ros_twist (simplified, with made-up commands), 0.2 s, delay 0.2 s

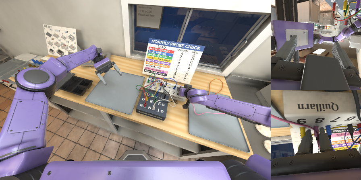R 550 -331 70, 77 -5 -64, 5 100 -2, 21. L 511 130 220, -72 -61 -33, 60 -79 14, 94. Base. Head 0 52. Camera 126 0 594, 62 0 -78, 0 -100 0

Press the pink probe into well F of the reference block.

right_twist: {linear: {x: -0.087, y: -0.005, z: 0.080}, angular: {x: 0.05, y: 0.00, z: -0.01}}
right_gripper: {position: 0.027}
left_twist: {linear: {x: 0.000, y: 0.000, z: 0.000}, angular: {x: 0.00, y: 0.00, z: 0.00}}
left_gripper: {position: 0.094}
cmd_vel: {linear: {x: 0.000, y: 0.000}, angular: {z: 0.00}}
head: {pan: 0.00, tilt: 0.00}
